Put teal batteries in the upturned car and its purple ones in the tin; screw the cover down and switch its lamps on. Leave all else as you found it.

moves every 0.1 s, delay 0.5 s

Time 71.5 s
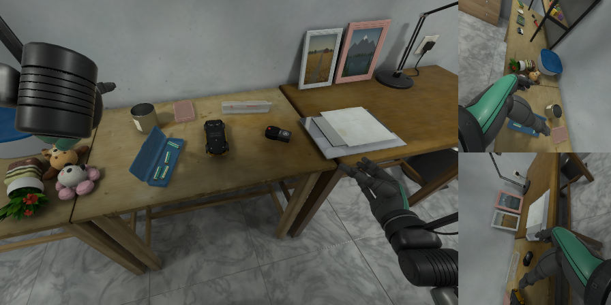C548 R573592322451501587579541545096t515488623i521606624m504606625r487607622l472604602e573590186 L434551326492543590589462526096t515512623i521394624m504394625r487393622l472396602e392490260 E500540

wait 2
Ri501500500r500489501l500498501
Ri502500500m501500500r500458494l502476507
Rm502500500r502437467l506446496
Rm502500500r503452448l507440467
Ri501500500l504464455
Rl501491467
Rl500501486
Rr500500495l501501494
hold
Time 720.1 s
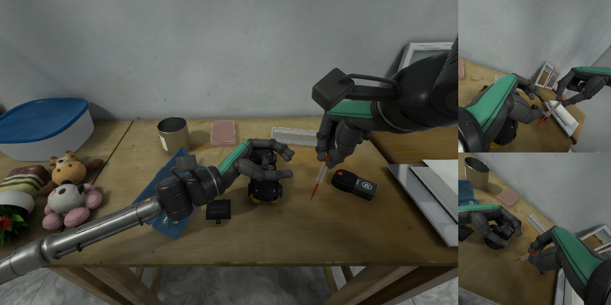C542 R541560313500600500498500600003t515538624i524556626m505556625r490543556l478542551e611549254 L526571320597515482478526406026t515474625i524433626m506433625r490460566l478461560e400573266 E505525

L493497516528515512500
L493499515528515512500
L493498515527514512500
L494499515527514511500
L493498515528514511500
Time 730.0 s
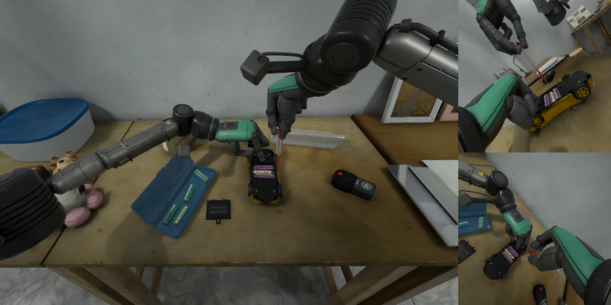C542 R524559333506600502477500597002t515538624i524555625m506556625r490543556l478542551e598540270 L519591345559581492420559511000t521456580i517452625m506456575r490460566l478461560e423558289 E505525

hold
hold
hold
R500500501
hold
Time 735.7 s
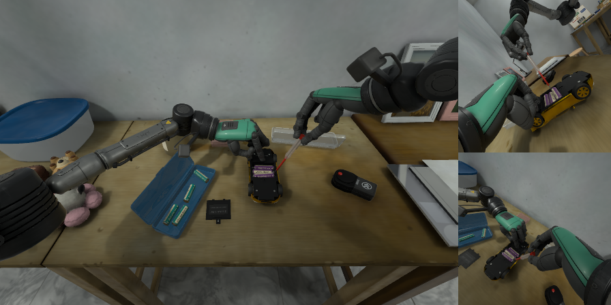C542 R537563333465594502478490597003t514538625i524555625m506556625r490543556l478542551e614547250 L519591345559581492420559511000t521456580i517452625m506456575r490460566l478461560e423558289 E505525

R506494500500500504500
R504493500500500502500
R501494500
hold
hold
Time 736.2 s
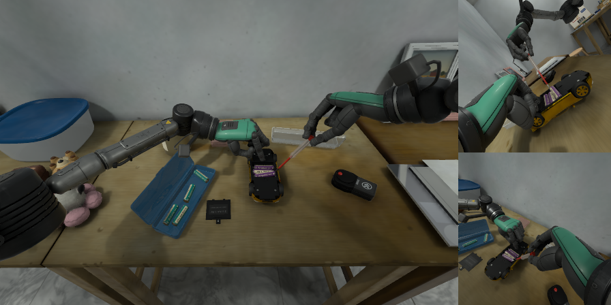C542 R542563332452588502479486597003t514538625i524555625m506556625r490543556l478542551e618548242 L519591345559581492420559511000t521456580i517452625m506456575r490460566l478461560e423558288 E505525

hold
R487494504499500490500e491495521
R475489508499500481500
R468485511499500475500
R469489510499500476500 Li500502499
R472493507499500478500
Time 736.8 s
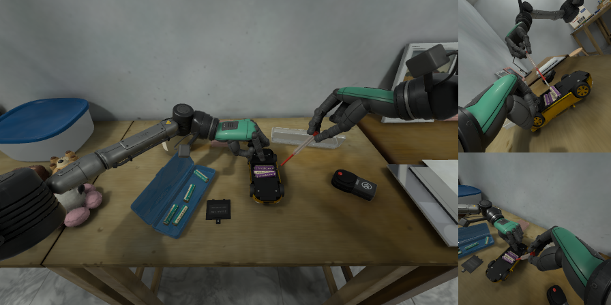C542 R543561332449586502479485597003t514538625i524555625m506556625r490543556l478542551e619547240 L519591345559581492420559511000t521456580i517452625m506456575r490460566l478461560e423558289 E505525

R475499505499500480500
R476502505500500481500 Li501504499
R477503504500500483500
R485502503500500489500
Li500503499
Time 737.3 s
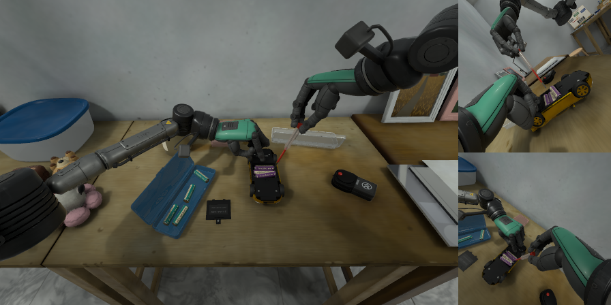C542 R533557336476597500476494597003t514538625i524555625m506556625r490543556l478542551e609544258 L519591345559581492420559511000t521456580i517452625m506456575r490460566l478461560e423558289 E505525

R500500500
hold
hold
R501501500
R501502499499500500500
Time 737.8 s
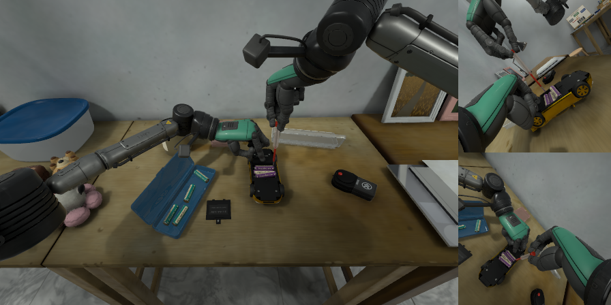C542 R523557338506600499475503597003t514538625i524555625m506556625r490543556l478542551e595538272 L519591345559581492420559511000t521456580i518452625m506456575r490460566l478461560e423558289 E505525

hold
R500500500
Li500502499
hold
hold
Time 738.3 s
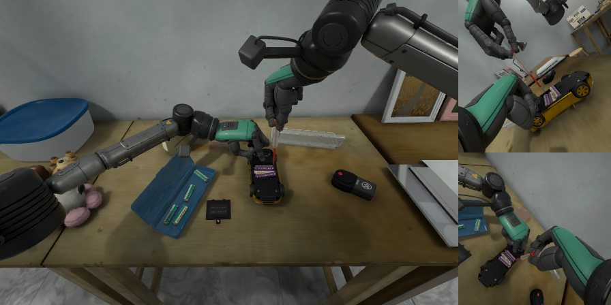C542 R523558338506600499475503597003t514538625i524555625m506556625r490543556l478542551e595538272 L519591345559581492420559511000t521456580i517452624m506456575r490460566l478461560e423558289 E505525

R500504501
R500507501
R500506501499500500500
hold
hold
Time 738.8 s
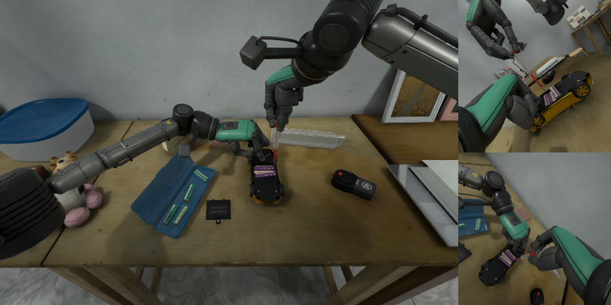C542 R524558338506600498475504597003t514538625i524555625m506556625r490543556l478542551e595538272 L519591345559581492420559511000t521456580i517453624m506456575r490460566l478461560e423558289 E505525

hold
R503500502
R504500503
R504500503
Li499500500
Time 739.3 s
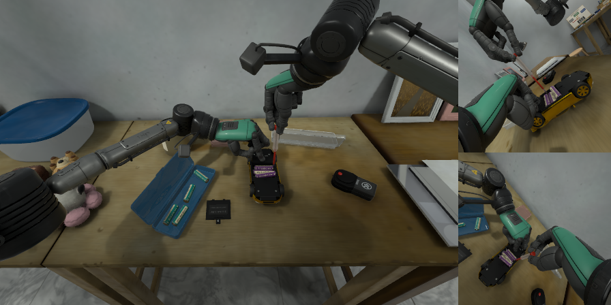C542 R524560338506600497475504597003t514538625i524555625m506556625r490543556l478542551e595539272 L519591345559581492420559511000t521456580i517453624m506456575r490460566l478461560e423558289 E505525

Rt503512496 Li499500500
Li500499500
hold
R501502500501500501500
R502505500501500502500 Li499498501
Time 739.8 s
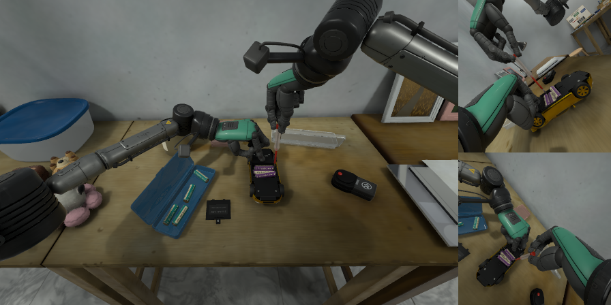C542 R525560339506600497475504597003t514538625i524555625m506556625r490543556l478542551e595539272 L519591345559581492420559511000t521456580i517453624m506456575r490460566l478461560e423558289 E505525

R503505500
R502503500
Li499500500
Li500500499
hold
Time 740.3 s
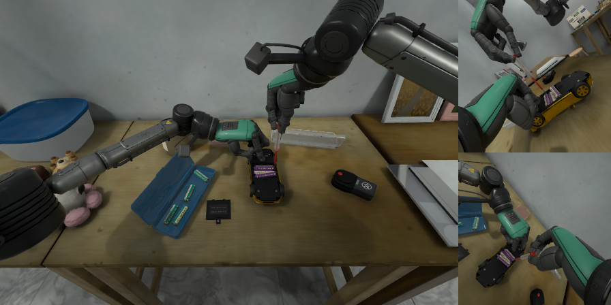C542 R525560339505600498475503597003t515538625i524555625m506556625r490543556l478542551e596539272 L519591345559581492420559511000t521456580i517453624m506456575r490460566l478461560e423558289 E505525

R501501501500500501500 Li500501499
R504502501500500504500e507500495 Li500501500
R508502500500500506500 Li500502500
R510503500500500508500
R511502500500500509500 Li500503499
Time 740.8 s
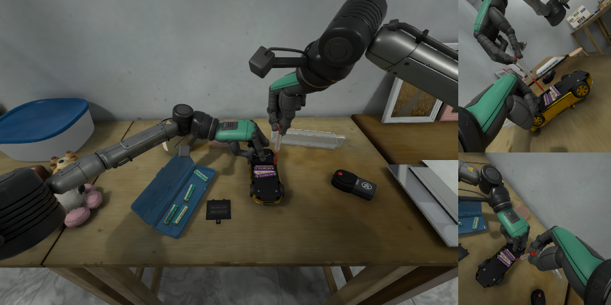C542 R526561339504600498475503597002t515538625i524555625m506556625r490543556l478542551e597540271 L519591345558581492420559511000t521456580i517451625m506456575r490460566l478461560e423558289 E505525

R511503501500500509500 Li500503499
R511502500500500508500
R510502500500500508500 Li500503499
R510502500500500508500
R511502501500500509500 Li500503499
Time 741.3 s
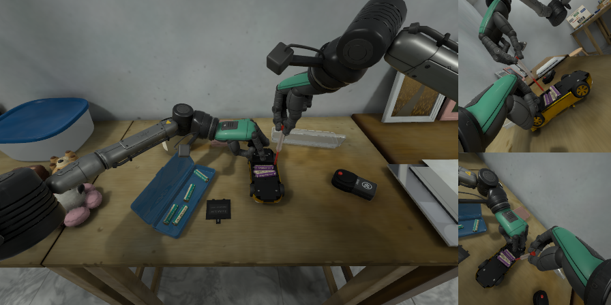C542 R528561339495600499475500597002t515538625i524555625m506556625r490543556l478542551e600541268 L519591345558581492420559511000t521456580i517451625m506456575r490460566l478461560e423558289 E505525

R511502500500500509500 Li500504499
R511502500500500508500
R510501500500500508500 Li500503499
R510500500500500508500
R511501500500500508500
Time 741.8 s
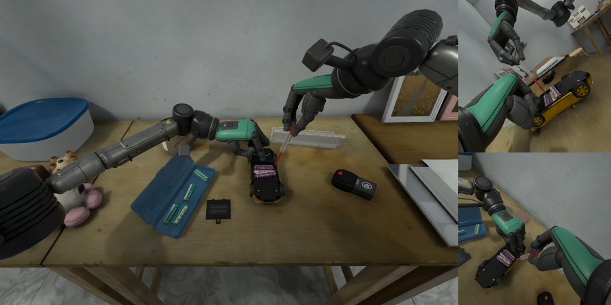C542 R533562339481598499475496597002t515538625i524555625m506556625r490543556l478542551e606544261 L519591345559581492420559511000t521456580i517451625m506456575r490460566l478461560e423558289 E505525

R511501500500500508500
R510502500500500509500t501511496i498492497
R510502501500500509500
R510502501500500509500
R509500500500500507500
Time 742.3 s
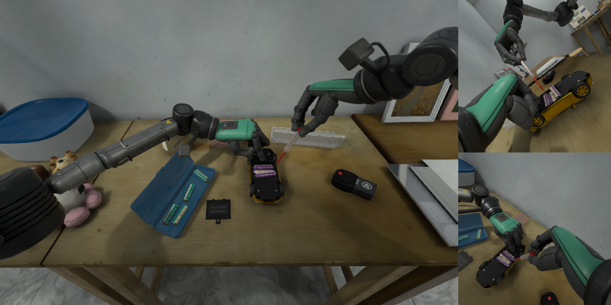C542 R538563339467594499476492597003t515538625i524555625m506556625r490543556l478542551e611546255 L519591345559581492420559511000t521456580i517452624m506456575r490460566l478461560e423558289 E505525

R508497500500500506500
R505495500
R503493500 Li500502499
hold
R500498500
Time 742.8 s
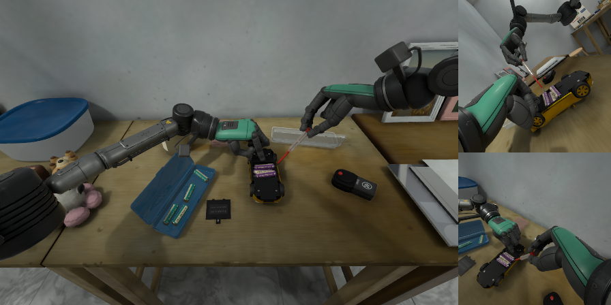C542 R542563339453588500477488597003t514538624i524555625m506556625r490543556l478542551e615548248 L519591345559581492420559511000t521456580i517452625m506456575r490460566l478461560e423558289 E505525

hold
hold
R487493498500500492500 Li500501500
R475487497500500484500
R467483496500500479500e481483534 Li500499500
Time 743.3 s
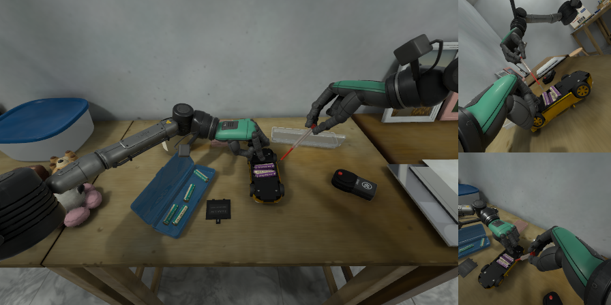C542 R544561339450586499478488597003t514538624i524555625m506556625r490543556l478542551e616548246 L519590345559581492420559511000t521456580i517453624m506456575r490460566l478461560e423558289 E505525

R468485496500500480500
R467490495500499483500
R466496494500498487500
R466499494500498488500
R468500494500498489500
R473504495500499492500
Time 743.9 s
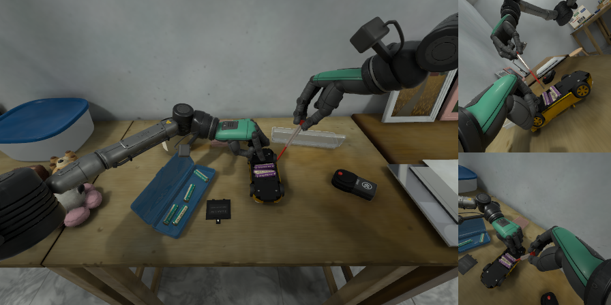C542 R535557338469595499476493597003t514538624i524555625m506556625r490543556l478542551e612545254 L519591345559581492420559511000t521456580i517453624m506456575r490460566l478461560e423558289 E505525

R481508497501499496500
R491507499
R497503500 Li499499500
hold
hold
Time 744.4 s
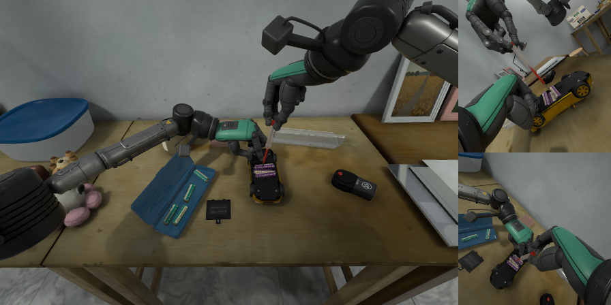C542 R520555335491600498472499596003t514538624i524555625m506556625r490543556l478542551e599540269 L519591345559581492420559511000t521456580i517453624m506456575r490460566l478461560e423558289 E505525

Li499498500
R499501500
R497502499501500499500
R496502499502500499500
Li499498500
Li499497500
hold
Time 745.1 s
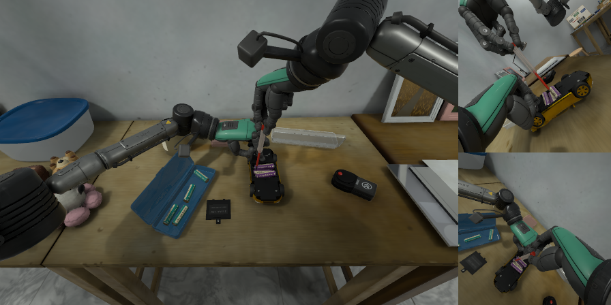C542 R516557335493600499471499596003t514538624i524555625m506556625r490543556l478542551e596540271 L519591345559581492420559511000t521456580i517453624m506456575r490460566l478461560e423558289 E505525

hold
R501503500 Li499497500
R501506500 Li499496501
hold
R501502501 Li499495501
hold
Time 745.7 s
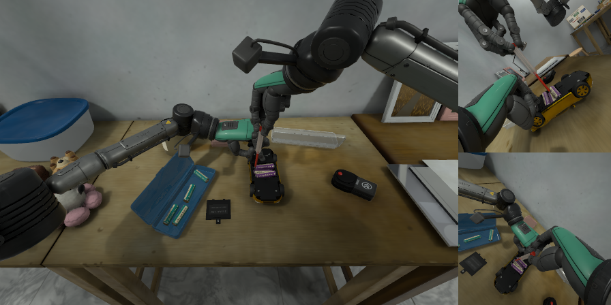C542 R515558334494600501471498596003t514538624i524555625m506556625r490543556l478542551e596540272 L519591345559581492420559511000t521456580i517452624m506456575r490460566l478461560e423558289 E505525

hold
Li499495501
R499500501499500500500
R498500503 Li499495501
R497500504 Li499494501
hold
